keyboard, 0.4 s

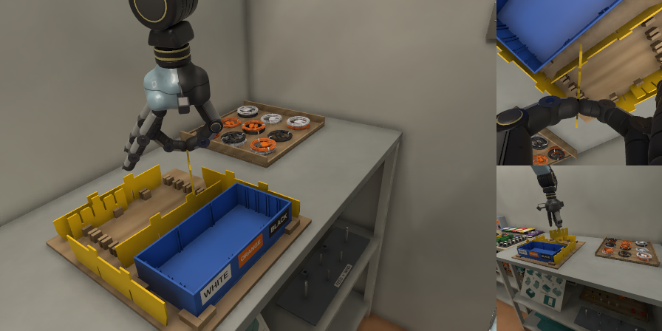R -140 308 634, -4 99 12, -98 -1 -22, 0, tips 0 -12 158, 30 110 169, 0 7 160, -30 110 169. Base. Camera 1339, -3 49 87, 100 5 0

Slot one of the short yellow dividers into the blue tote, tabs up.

> d36 s34 q16 thumb 0 2 -1 index 0 2 -1 middle 0 -3 -3 ring 0 2 -1
